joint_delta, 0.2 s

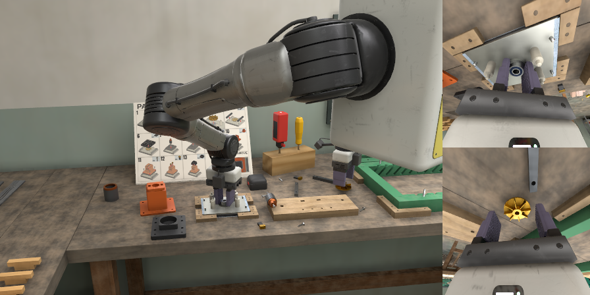R joints 73 56 -117 107 65 -54 42, 407 -317 43, 0 1 -100, 33 -94 0, 66. L joints 72 16 -113 75 80 -59 6, 535 73 31, -1 -1 -100, -85 -52 1, 25. Torso joints 486. Base. Camera -355 673 564, 79 -52 -32, -56 -83 -2

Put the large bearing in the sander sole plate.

R502503500507499497502500 L491497487496492511505475 T498 B500500500
